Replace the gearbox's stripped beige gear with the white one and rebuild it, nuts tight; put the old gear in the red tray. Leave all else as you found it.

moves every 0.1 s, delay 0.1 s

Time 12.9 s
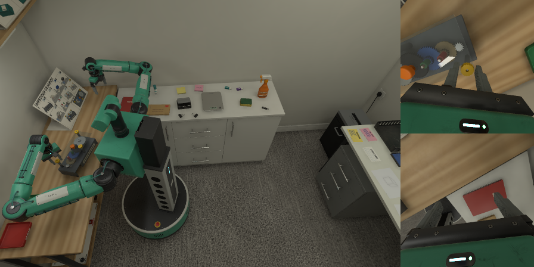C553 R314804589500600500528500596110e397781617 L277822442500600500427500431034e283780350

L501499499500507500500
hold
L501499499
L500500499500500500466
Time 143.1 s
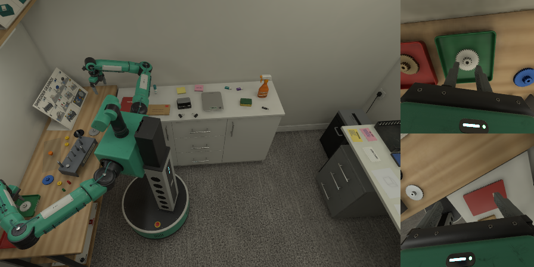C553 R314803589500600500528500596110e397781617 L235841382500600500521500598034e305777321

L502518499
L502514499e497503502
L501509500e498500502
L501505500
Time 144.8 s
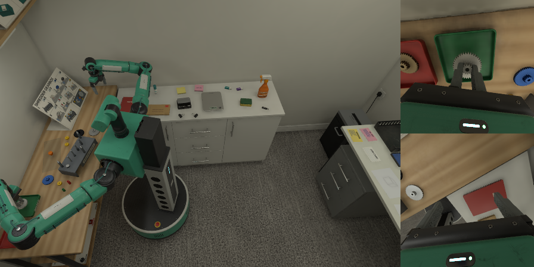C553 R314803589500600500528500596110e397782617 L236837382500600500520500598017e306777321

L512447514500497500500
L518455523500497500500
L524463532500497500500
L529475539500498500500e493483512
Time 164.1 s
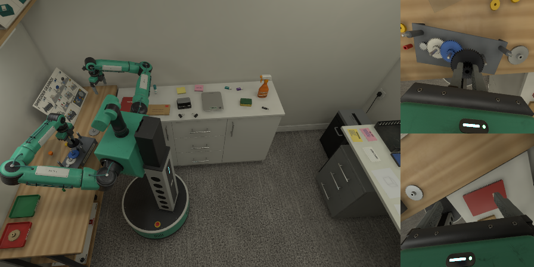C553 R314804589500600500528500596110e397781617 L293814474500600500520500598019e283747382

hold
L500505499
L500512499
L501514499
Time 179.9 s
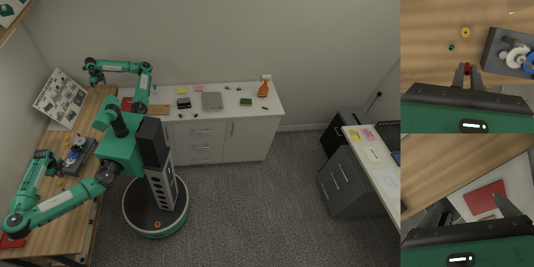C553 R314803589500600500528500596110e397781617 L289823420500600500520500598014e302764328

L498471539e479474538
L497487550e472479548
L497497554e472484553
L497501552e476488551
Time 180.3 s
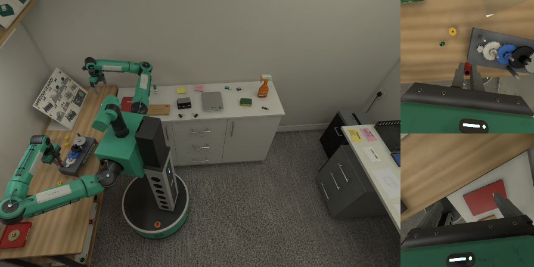C553 R314803589500600500528500596110e397781617 L288811435501600499520500598014e295753343

L499507538
L500512521
L500512507
L500507501
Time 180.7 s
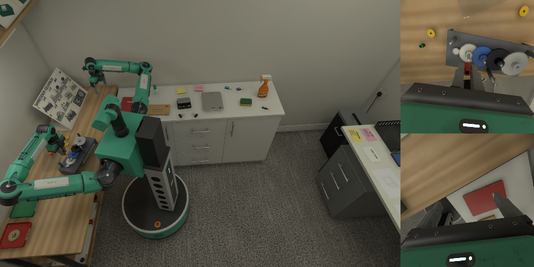C553 R314804589500600500528500596110e397781617 L288813452500600499520501598014e288750359

hold
hold
hold
hold
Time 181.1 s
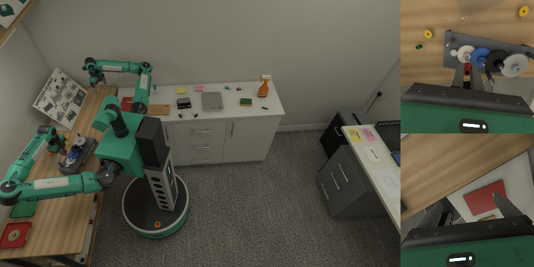C553 R314804589500600500528500596110e397781617 L288815452500600500520500598014e287751360

hold
hold
L501499498
hold
L501500498
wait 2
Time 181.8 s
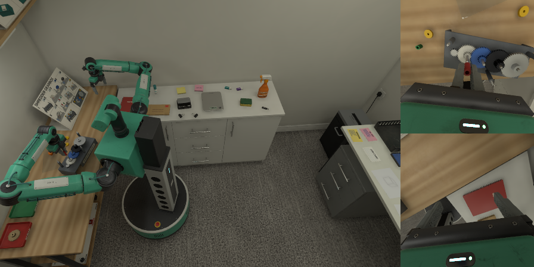C553 R314804589500600500528500596110e397781617 L288815452500600500520500598014e287751359

L501499499
L501503499
L502509499
L502513499
L501513499
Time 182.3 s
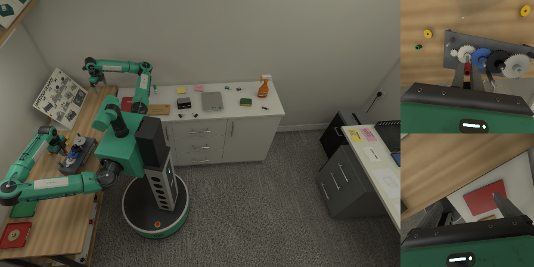C553 R314804589500600500528500596110e397781617 L288817452500600500520500598014e287752360

L501509499
L501504499
hold
hold
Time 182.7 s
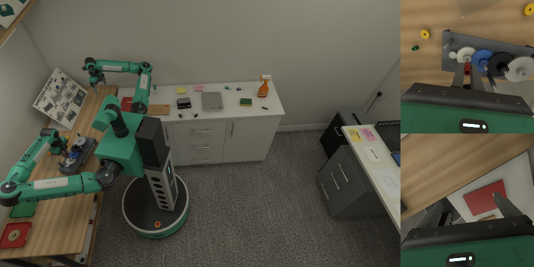C553 R314804589500600500528500596110e397781617 L288821452500600500520500598014e286754360

L501506499
L501512499
L501516499
L501516499
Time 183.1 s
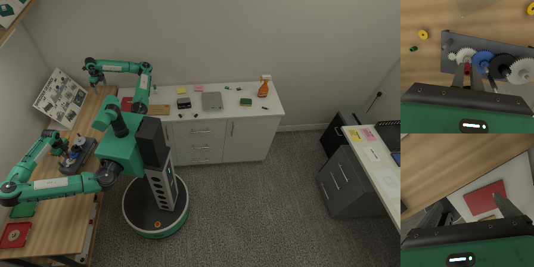C553 R314804589500600500528500596110e397781617 L288824452500600500520500598014e285755360

L501513499
L501508499
L501504499
Le500498501
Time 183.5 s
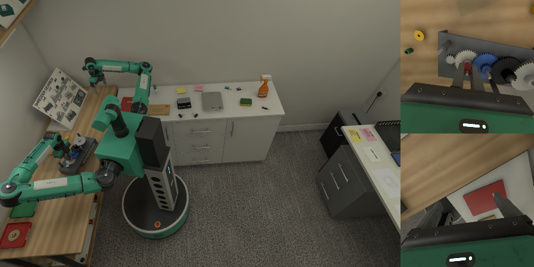C553 R314804589500600500528500596110e397781617 L288829452500600500520500598014e284758361

hold
hold
L500501499500500500512
hold
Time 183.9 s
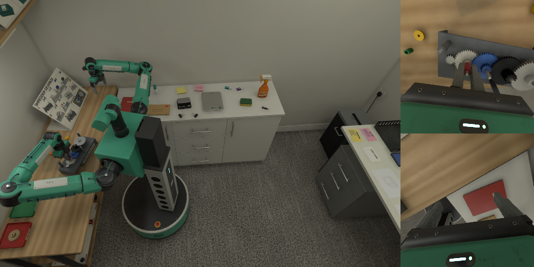C553 R314804589500600500528500596110e397781617 L288829452500600500520500598014e284757361

hold
L501499499
L501497499
L501491499
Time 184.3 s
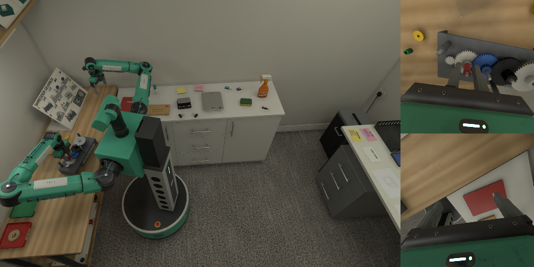C553 R314804589500600500528500596110e397781617 L288830452500600500520500598026e284757361

L501484499500500500504
L501476498
L501471495
L500472482
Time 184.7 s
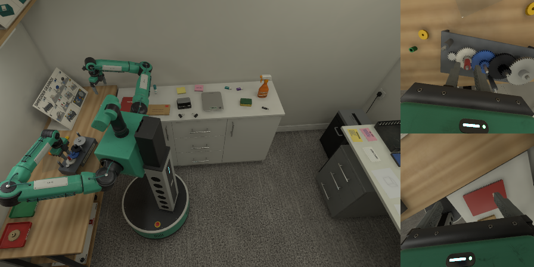C553 R314804589500600500528500596110e397781617 L288822452500600500520500598030e285755360

L499477465e518498465
L498486451e524505453
L497495444e527512449
L497504442e529519448
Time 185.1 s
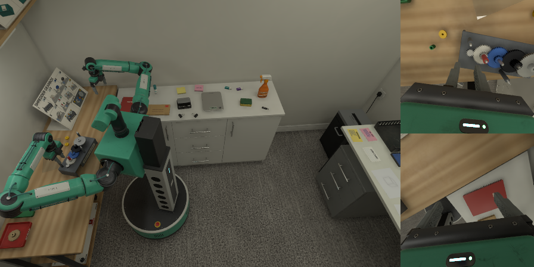C553 R314804589500600500528500596110e397781617 L287814437500600500520500598030e292754347

L497510444e530523451
L498521449e528527457
L498531456e525529464
L499542468e517528475
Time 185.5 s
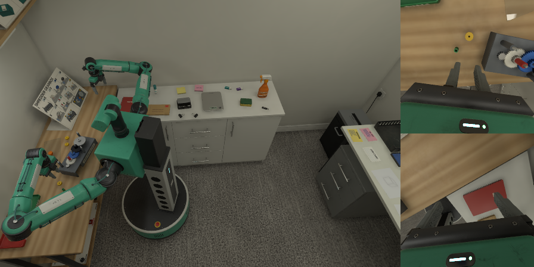C553 R314803589500600500528500596110e397781617 L285821415500600501520499598030e305763326

L499548479e509524485
L500542490
L500530496
L501516499
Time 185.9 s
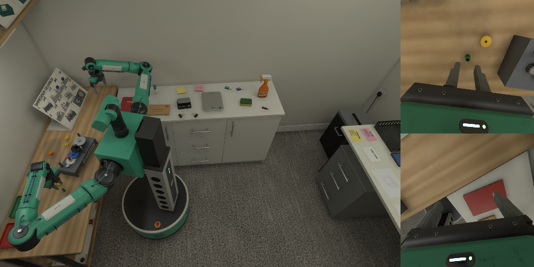C553 R314803589500600500528500596110e397781617 L285838407501600500521500598030e310773318

hold
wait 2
L501499500
hold
L501499501
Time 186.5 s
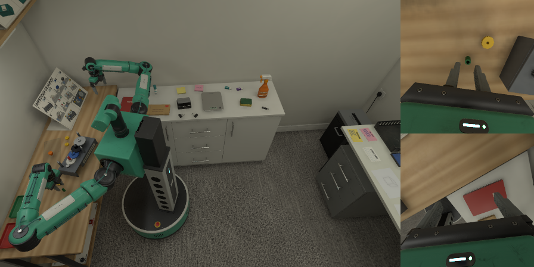C553 R314803589500600500528500596110e397781617 L285841407500600500520500598030e309775318

hold
hold
hold
L500508500
L500517500
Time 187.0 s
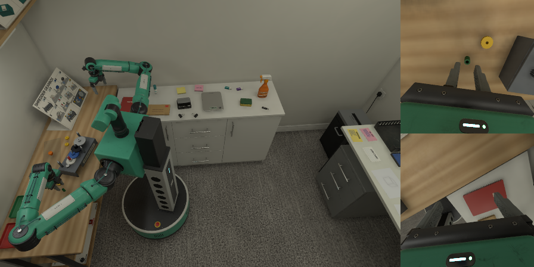C553 R314803589500600500528500596110e397781617 L285841408500600500520500598030e309775319

L501522500
L501521499
L501517500
L501511500
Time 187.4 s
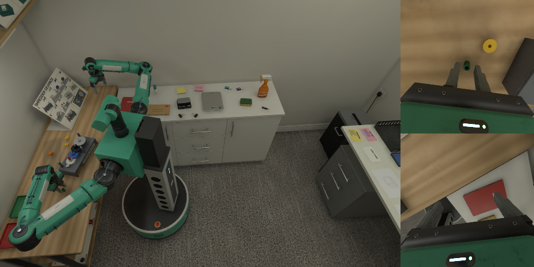C553 R314803589500600500528500596110e397781617 L285849408500600500520500598030e307778319

L501505500
L501502499
hold
hold
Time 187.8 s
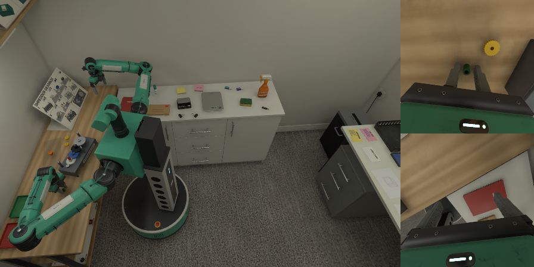C553 R314803589500600500528500596110e397781617 L285853408500600500520500598030e307779320

L500500500500500501470
hold
hold
L501499499
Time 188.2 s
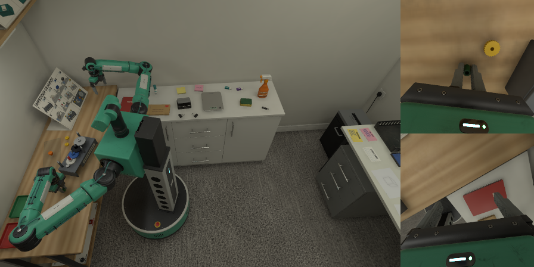C553 R314803589500600500528500596110e397781617 L285853408500600500520500598014e307779320

hold
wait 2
L501488500e501493500
L501474499e504488499
L501460499e506485498
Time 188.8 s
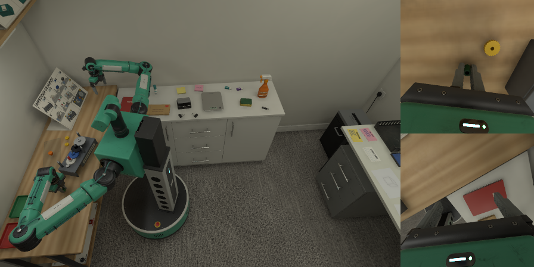C553 R314804589500600500528500596110e397781617 L285851408500600500520500598014e307778319

L501452500e505485499
L502448504e502481503
L502448509e497478508
L502452520e489474516
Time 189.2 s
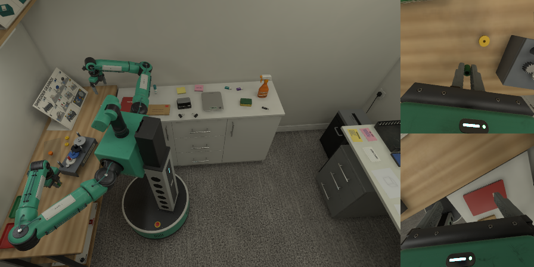C553 R314803589500600500528500596110e397781617 L285833408499600500520500598014e310771319

L503459530e481473526
L505470540e475473535
L505480546e472475541
L505489550e471478546
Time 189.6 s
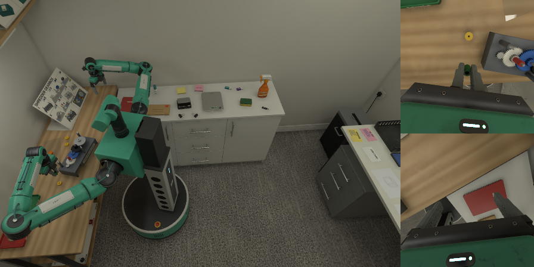C553 R314804589500600500528500596110e397781617 L286816420500600500520501598014e303760329

L505495552e472482549
L505499553e474485550
L506500553e477487551
L506500551e480489551
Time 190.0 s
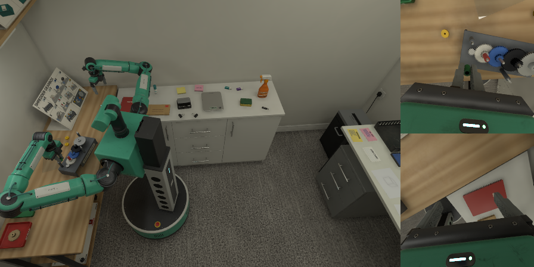C553 R314804589500600500528500596110e397781617 L288813442500600499520501598014e292752350

L505501548501500500500e484491548
L503506534
L502512519
L501511506
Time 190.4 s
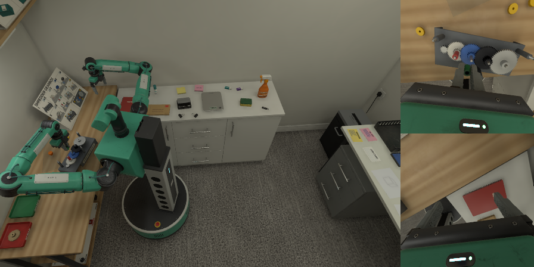C553 R314804589500600500528500596110e397781617 L290814461500600499520501598014e285748369

L501506500
hold
L501500499
hold
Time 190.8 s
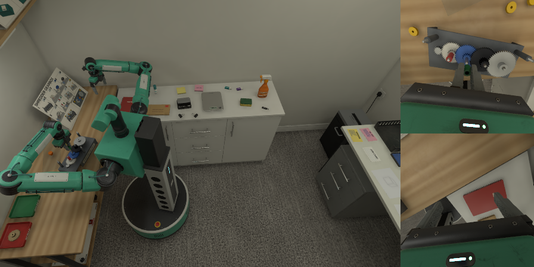C553 R314803589500600500528500596110e397781617 L290817463500600500520500598014e284749371

hold
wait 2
L501499498
L501499497
hold
